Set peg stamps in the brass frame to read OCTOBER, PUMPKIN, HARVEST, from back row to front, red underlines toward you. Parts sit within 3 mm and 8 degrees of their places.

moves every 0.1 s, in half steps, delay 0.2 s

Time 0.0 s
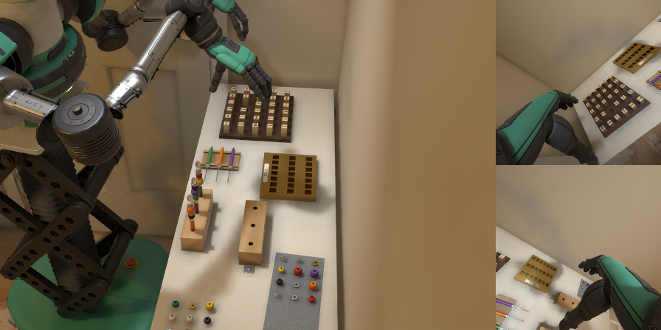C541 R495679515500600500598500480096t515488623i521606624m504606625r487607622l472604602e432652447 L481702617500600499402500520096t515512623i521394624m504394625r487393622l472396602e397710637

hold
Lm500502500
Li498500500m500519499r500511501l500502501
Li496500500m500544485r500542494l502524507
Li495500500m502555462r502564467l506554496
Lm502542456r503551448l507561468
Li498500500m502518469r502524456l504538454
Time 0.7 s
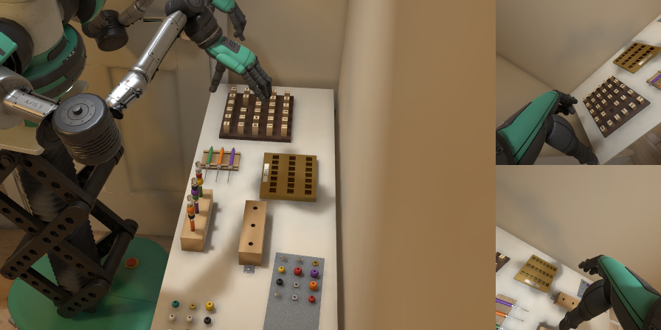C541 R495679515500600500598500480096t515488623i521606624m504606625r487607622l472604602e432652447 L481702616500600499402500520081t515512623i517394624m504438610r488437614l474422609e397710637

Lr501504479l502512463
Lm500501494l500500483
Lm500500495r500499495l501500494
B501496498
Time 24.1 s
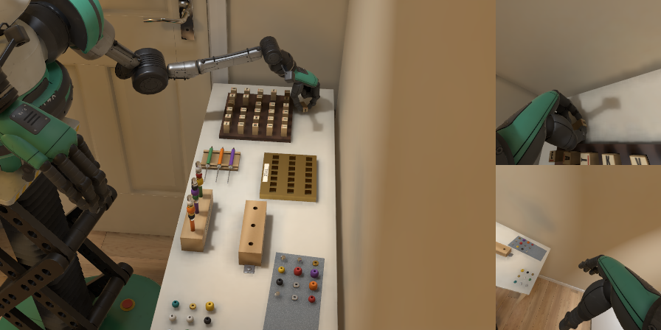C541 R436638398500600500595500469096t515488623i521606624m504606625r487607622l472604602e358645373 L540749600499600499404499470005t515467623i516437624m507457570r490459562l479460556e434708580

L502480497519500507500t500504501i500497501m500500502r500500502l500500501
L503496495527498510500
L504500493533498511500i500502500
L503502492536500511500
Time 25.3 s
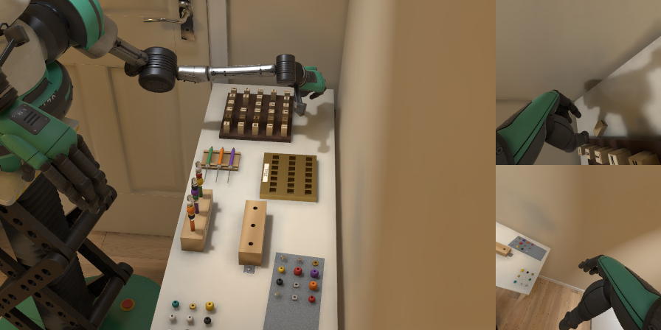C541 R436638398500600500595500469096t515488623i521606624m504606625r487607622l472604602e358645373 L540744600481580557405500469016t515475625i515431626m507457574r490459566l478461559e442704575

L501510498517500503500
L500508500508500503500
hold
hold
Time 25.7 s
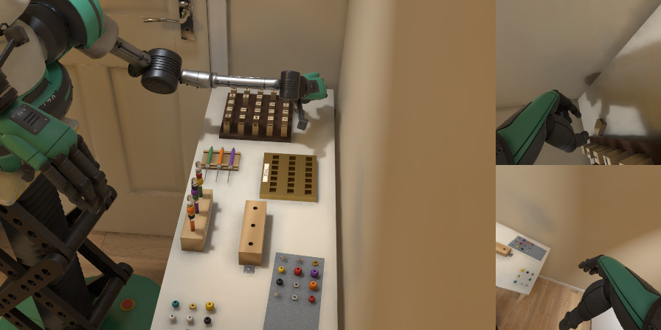C541 R436638398500600500595500469096t515488623i521606624m504606625r487607622l472604602e358645373 L540745599478571567405500468016t515475625i515431626m507457574r490459566l478461559e444704572

L498502496500490500500
L494506491500480500500
L493508489500476500500
L494508491501478498500
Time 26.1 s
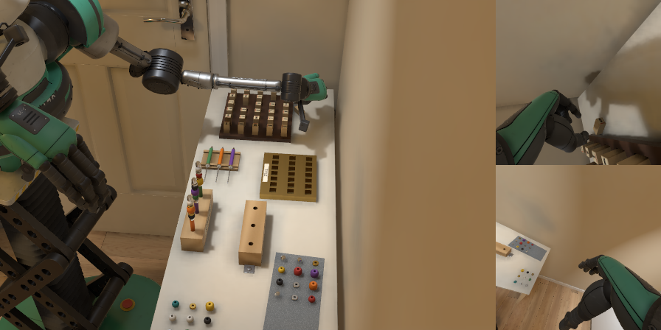C541 R436638398500600500595500469096t515488623i521606624m504606625r487607622l472604602e358645373 L540746599473570566407500462016t515475625i515431626m507457574r490459566l478461559e446703570

L496504495501486498500
hold
R499498502
hold
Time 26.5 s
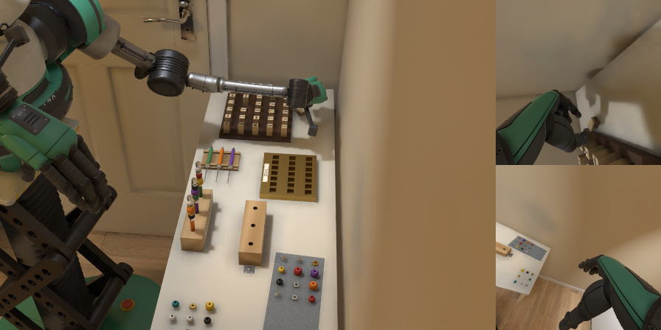C541 R436638398500600500595500469096t515488623i521606624m504606625r487607622l472604602e358645373 L539747597467570563412501453016t515475625i515431626m507457574r490459566l478461559e449701566

L500502500
L499510497
L499518497
L499526497
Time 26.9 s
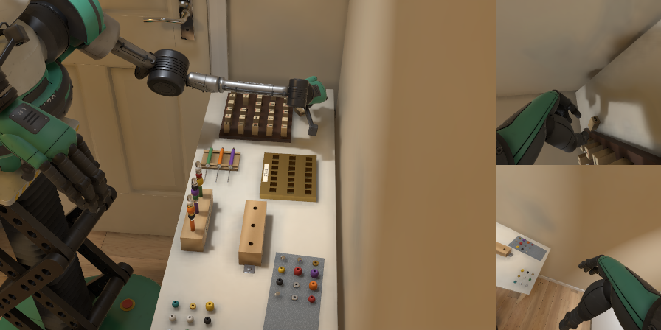C541 R436638398500600500595500469096t515488623i521606624m504606625r487607622l472604602e358645373 L539748597467570563412501453016t515475625i515431626m507457574r490459566l478461559e449701566

L501528498500498500500
L501528498
L500520500
L500512500
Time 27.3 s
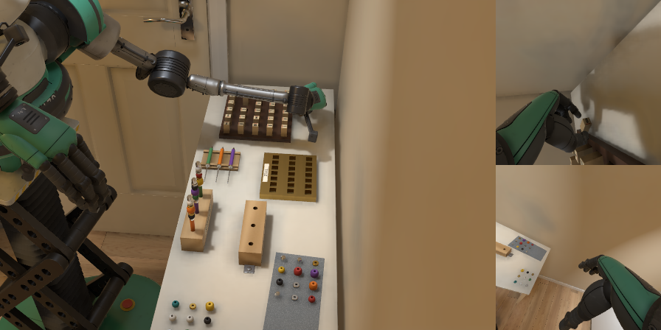C541 R436638398500600500595500469096t515488623i521606624m504606625r487607622l472604602e358645373 L539753597466570563412501452016t515475625i515431626m507457574r490459566l478461559e450700564

hold
hold
hold
Lt500495500i500507500
hold
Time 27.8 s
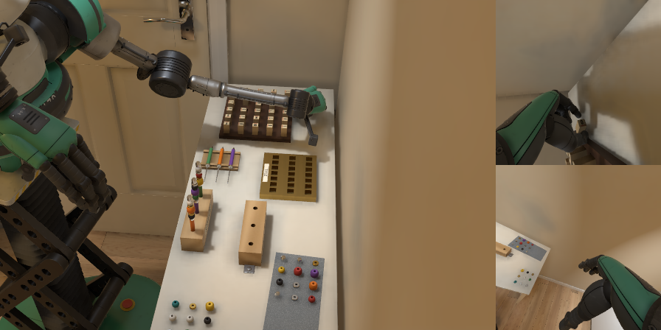C541 R436638398500600500595500469096t515488623i521606624m504606625r487607622l472604602e358645373 L539755597467570563412501452015t514474624i515431626m507457574r490459566l478461559e451700563

Lt501495500i501508500
Lt501495500i501508499
Lt500495500i501508499
Lt500498500
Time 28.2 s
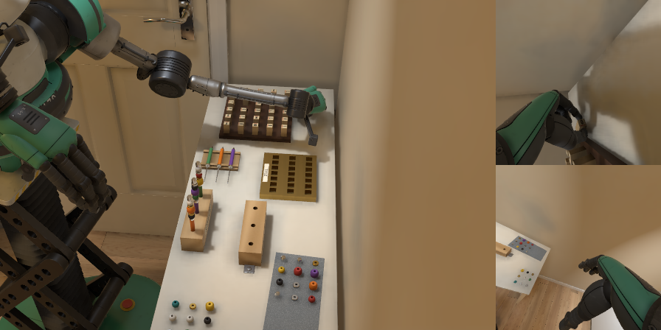C541 R436638398500600500595500469096t515488623i521606624m504606625r487607622l472604602e358645373 L539755597467570563412501452006t515469625i515439626m507457574r490459566l478461559e450700563

Lt501495498i501506498r500500499
Lt502490496i502511496m500500497r500500497l501500497
L500496500t501493498i501507498
L500486500m500500497r500500497
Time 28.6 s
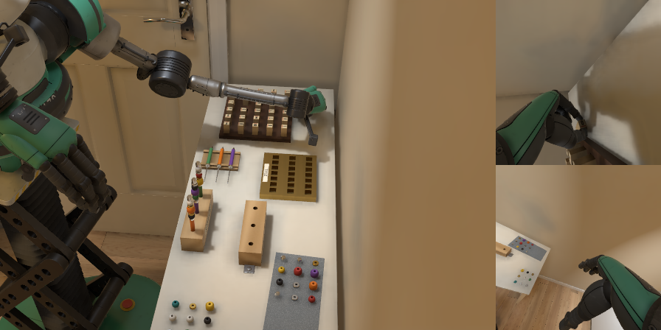C541 R436638398500600500595500469096t515488623i521606624m504606625r487607622l472604602e358645373 L539755597467570563412501452004t515468624i516442626m507457574r490459565l479461559e450700563

L500468500m500500497r500500497l500500498
L499448502m500500497l500500498
L499442497495502497500m500500497r500500497l500499498
L497448489485506493500
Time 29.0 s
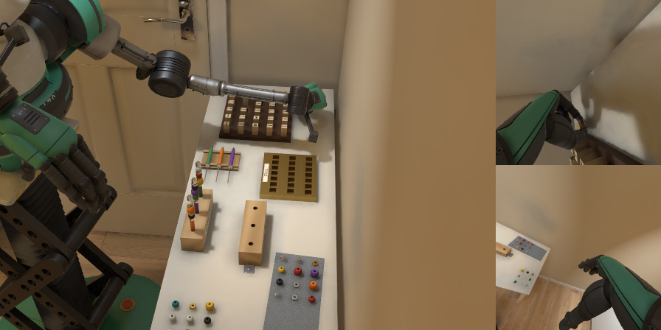C541 R436638398500600500595500469096t515488623i521606624m504606625r487607622l472604602e358645373 L539749597467570563412501452005t515468624i516442626m507456569r490459561l479461555e449701565

L496462481478510491500m500500497r500499498l500499498
L494474480472512487500
L494486480472512487500m500499498
L495492482472510487500r500499499
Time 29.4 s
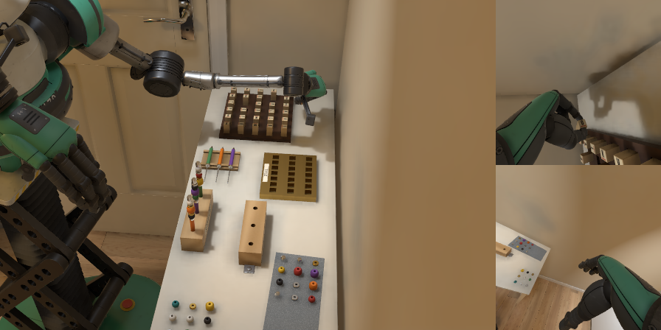C541 R436638398500600500595500469096t515488623i521606624m504606625r487607622l472604602e358645373 L538741593475581554409501458005t515468624i516442626m507456566r490459559l478459553e444705570

L495492485472510487500
L497494486470512488500
L497496489470512491500
L496496491470512491500
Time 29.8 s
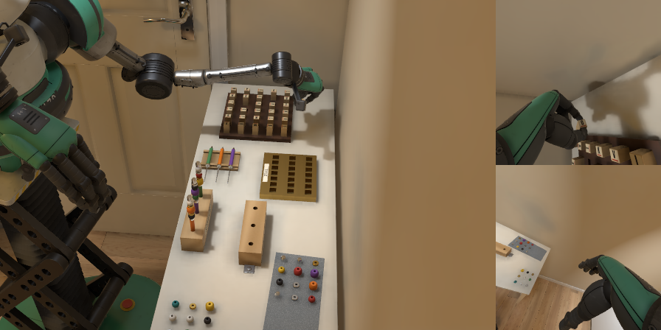C541 R436638398500600500595500469096t515488623i521606624m504606625r487607622l472604602e358645373 L538740589487592538406501465005t515468624i516442626m507455565r490458558l478459553e438708573

L496496491470510491500
L496498491470510491500
L496500491470512491500
L498498492470512491500
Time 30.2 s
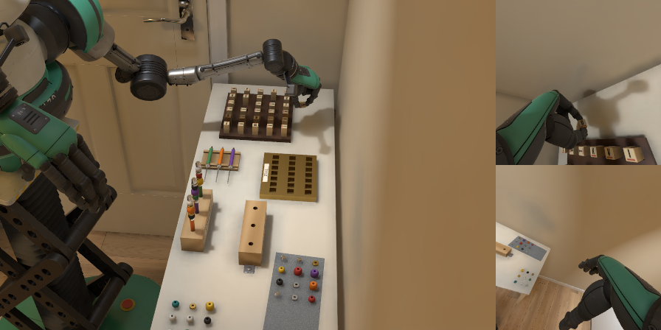C541 R436638398500600500595500469096t515488623i521606624m504606625r487607622l472604602e358645373 L537740586495598519404500472005t515468624i516442626m507455565r490458558l478459553e433710575

L497498493469512492500
L497498493468512494500
L497500493470512495500
L498500492470510495500
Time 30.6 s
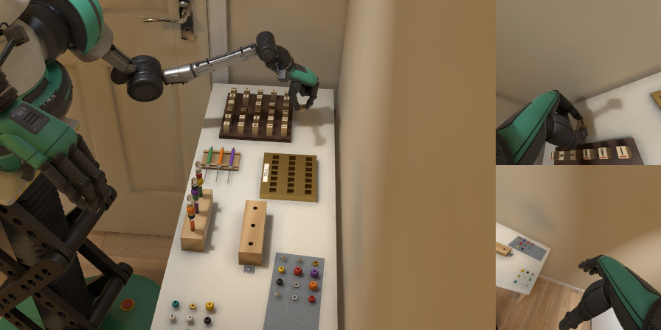C541 R436638398500600500595500469096t515488623i521606624m504606625r487607622l472604602e358645373 L537740584501600497402500481005t515468624i516442626m507455565r490458558l478459553e431712576

L498500492470510495500
L498502492467512496500
L499502490469512497500
L499502490469512497500
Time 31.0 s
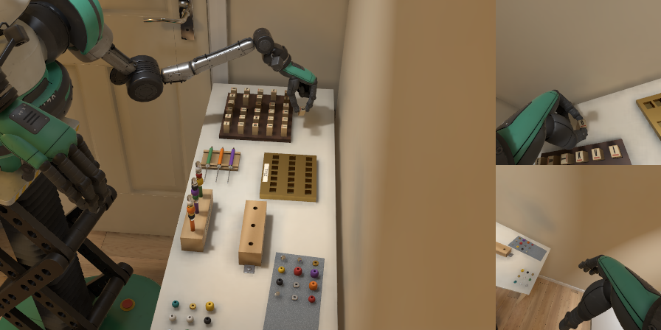C541 R436638398500600500595500469096t515488623i521606624m504606625r487607622l472604602e358645373 L537740581503597475401500489005t515468624i516442626m507455565r490458558l478459553e430712576

L497502489469510497500
L499504487468510499500
L500506486469512500500
L500508486469512500500
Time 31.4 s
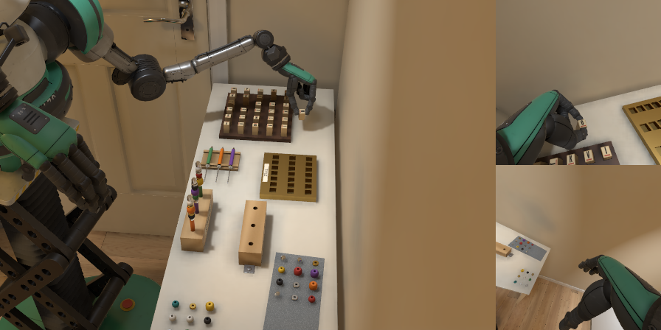C541 R436638398500600500595500469096t515488623i521606624m504606625r487607622l472604602e358645373 L537740578502589454400500496005t515468624i516442626m507455565r490458558l478459553e432711576

L499512483468512501500
L498518477468512501500
L498522480474510500500
L500526488483506501500
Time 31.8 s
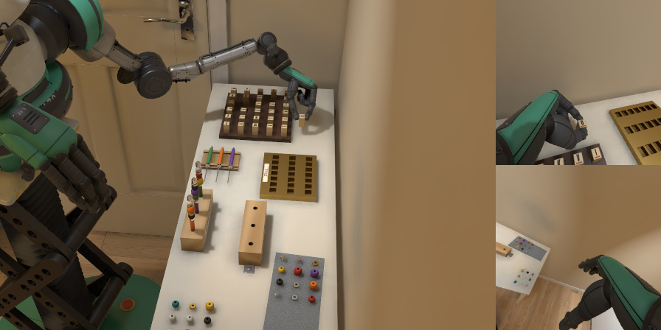C541 R436638398500600500595500469096t515488623i521606624m504606625r487607622l472604602e358645373 L536742573496577436400499506005t515468624i516442626m507455565r490458558l478459553e437708576

L500522496490502501500
hold
L498504499500500500500
hold
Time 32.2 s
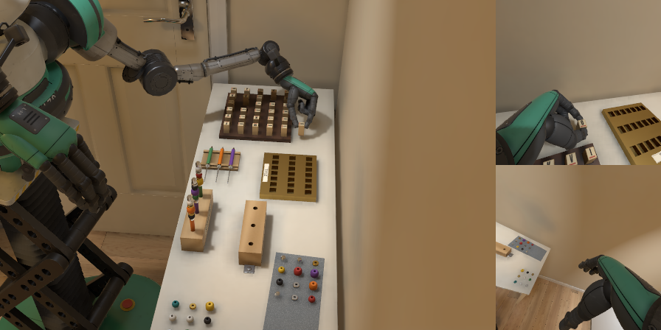C541 R436638398500600500595500469096t515488623i521606624m504606625r487607622l472604602e358645373 L536746571494570429400500508005t515468624i516442626m507455565r490458558l478459553e439706575

L500500500
L500502500
L500508500
L500514500
L500516500
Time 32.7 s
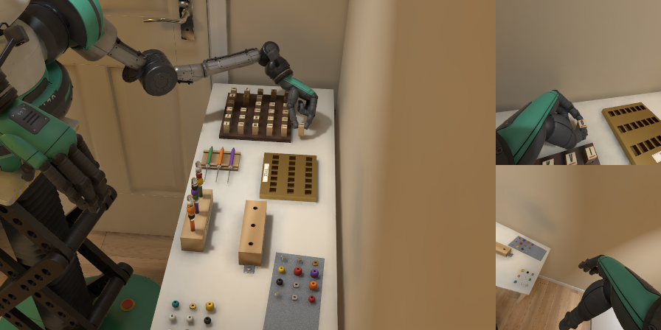C541 R436638398500600500595500469096t515488623i521606624m504606625r487607622l472604602e358645373 L536747571494571430400500508005t515468624i516442626m507455565r490458558l478459553e439706575

L499512502
hold
hold
hold
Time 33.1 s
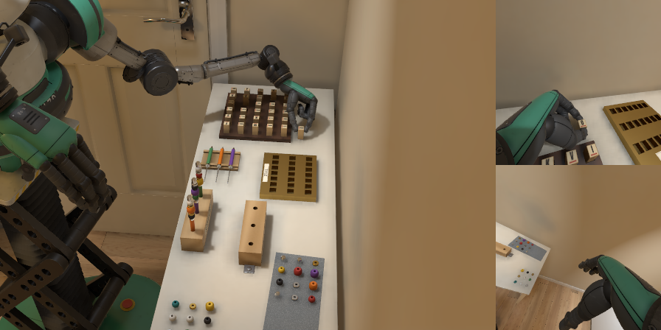C541 R436638398500600500595500469096t515488623i521606624m504606625r487607622l472604602e358645373 L536750571494571430400500508005t515468624i516442626m507455565r490458558l478459553e439706575

Lt500497499i500503499
L500500500t499500500i500501500
Lt500501500i500499500
Lt500502500i500498500
Li500498500
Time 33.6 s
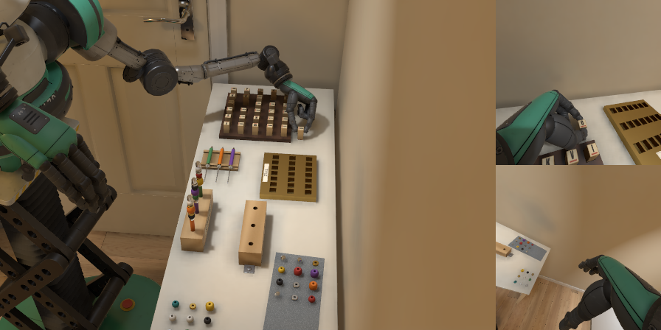C541 R436638398500600500595500469096t515488623i521606624m504606625r487607622l472604602e358645373 L536750571494571430400500508007t515470625i516441626m507455565r490458558l478459553e439706575

Lt500503500i499497500
Lt500504500i499493500m500501503r500500502l500500502
Lt500502500i499494499m500501505r500500503
Lt501500500i500496499m499499504r500501504l500501505
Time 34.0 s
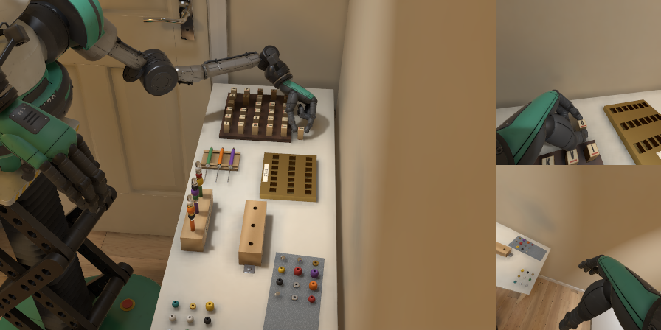C541 R436638398500600500595500469096t515488623i521606624m504606625r487607622l472604602e358645373 L536750571494571430400500508012t514473625i515437626m507456566r490458558l478459553e439706575

Lm499499503r500500503
Lm500500502l501501504
Lm500500502r500500502
L500492500i500501500m500500502
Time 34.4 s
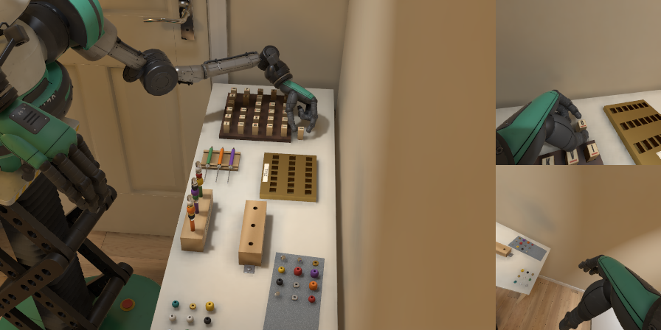C541 R436638398500600500595500469096t515488623i521606624m504606625r487607622l472604602e358645373 L536750571494571430400500508014t515473625i515433625m506456571r490458563l479461558e439706575

L500478500m500500502r500500502l500500501
L500464500r500501502
L500456500
L498460499506500499500m500501501
L499474497517500499500
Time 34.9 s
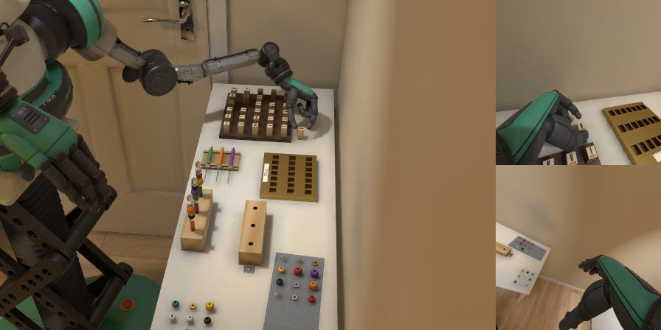C541 R436638398500600500595500469096t515488623i521606624m504606625r487607622l472604602e358645373 L536745571494571430400500508013t515473625i515434625m506456573r490459565l479461560e439707576

L500488493527500498500
L500494493534500498500
L500496493535502496500
L499496494535502496500
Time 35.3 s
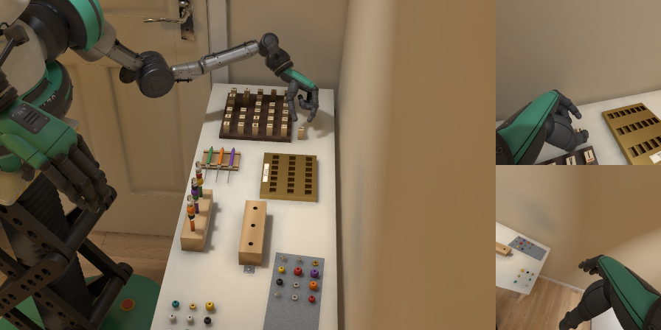C541 R436638398500600500595500469096t515488623i521606624m504606625r487607622l472604602e358645373 L536740571495580440400500508013t515473625i515434625m507457574r490459566l479461560e435709575

L499496494535500496500
L499498494535500496500
L500498493535500496500
L500498493534500498500
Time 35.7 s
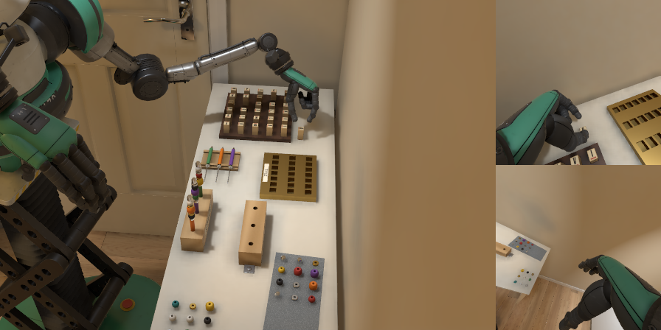C541 R436638398500600500595500469096t515488623i521606624m504606625r487607622l472604602e358645373 L536740571497593462400500508013t515473625i515434625m507457574r490459566l479461560e432711576

L500498493534500498500
L500498493537500497500
L499502494532500499500
L500506496520500498500
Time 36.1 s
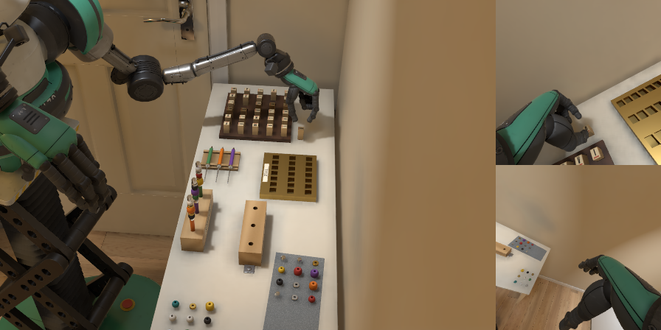C541 R436638398500600500595500469096t515488623i521606624m504606625r487607622l472604602e358645373 L536740570499599487400500509013t515473625i515434625m507457574r490459566l479461560e430712576

L499508497510500499500
L498506499
hold
hold
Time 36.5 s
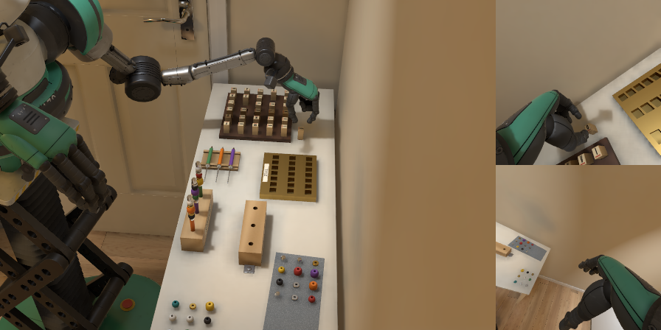C541 R436638398500600500595500469096t515488623i521606624m504606625r487607622l472604602e358645373 L536741570500600500400500508013t515473625i515434625m507457574r490459566l479461560e430712576

hold
L500508500
L498518499500502500500
L497526501500504500500
L497526501500506500500
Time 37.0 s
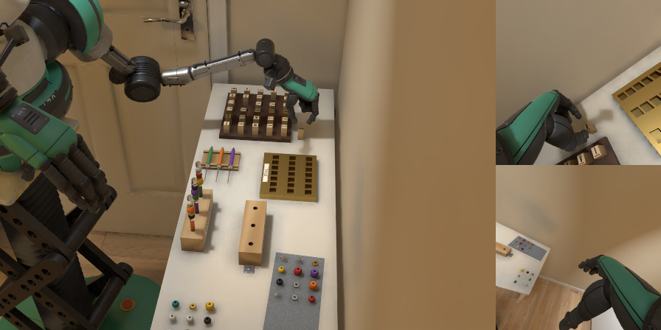C541 R436638398500600500595500469096t515488623i521606624m504606625r487607622l472604602e358645373 L536743570500600500400500509013t515473625i515434625m507457574r490459566l479461560e429712576

L499524502
L500518500
L500512500
hold
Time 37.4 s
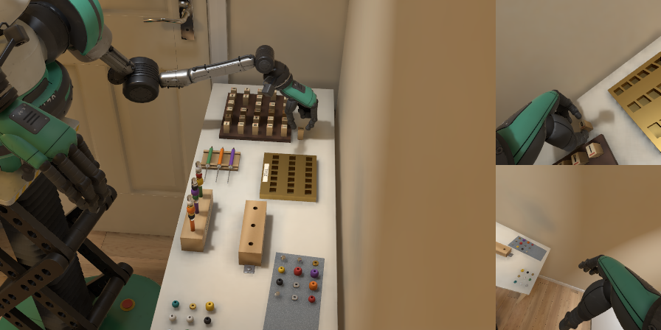C541 R436638398500600500595500469096t515488623i521606624m504606625r487607622l472604602e358645373 L535748570500600500401500512013t515473625i515434625m507457574r490459566l479461560e428713576

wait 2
L500498500
hold
L500496500
hold
L500498500
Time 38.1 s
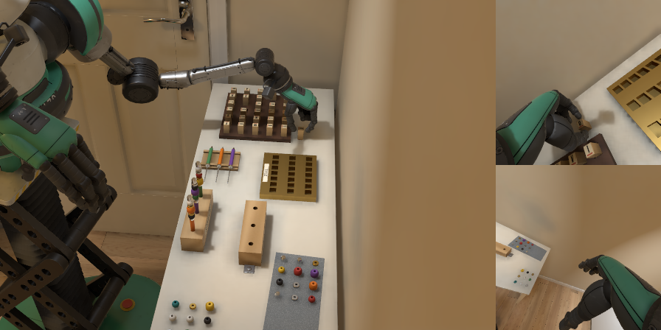C541 R436638398500600500595500469096t515488623i521606624m504606625r487607622l472604602e358645373 L535749570500600500401500512013t515473625i515434625m507457574r490459566l479461560e428713576

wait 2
Lt500495500i500504500
hold
Lt500495500i500504500
Lt499495500i500504500
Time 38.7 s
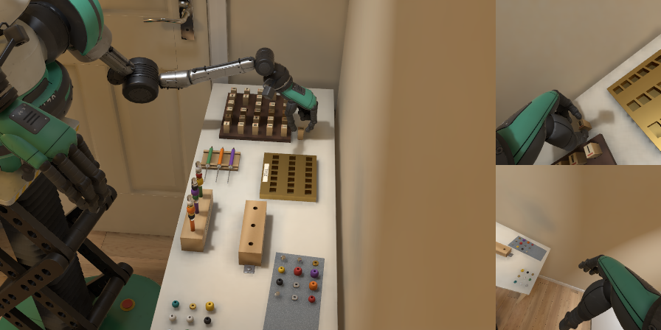C541 R436638398500600500595500469096t515488623i521606624m504606625r487607622l472604602e358645373 L535749570500600500401500512008t515469625i515437625m507457574r490459566l479461560e428713576

Lt499495500i500504500
Lt500499500i500501500
Lt501494498i501506498m500500499l500500499
Lt502489496i502511496m500500497r500500497l500500497
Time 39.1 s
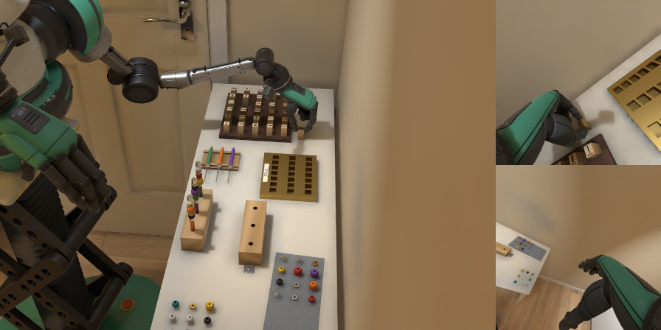C541 R436638398500600500595500469096t515488623i521606624m504606625r487607622l472604602e358645373 L535749570500600500401500512004t515467625i515438626m507457574r490459566l479461560e428713576

Lt502486495i502514495l501500497
Lm500500497
L500494500t501486495m500500497r500500497l501499498
L500484500m500500497l501500498
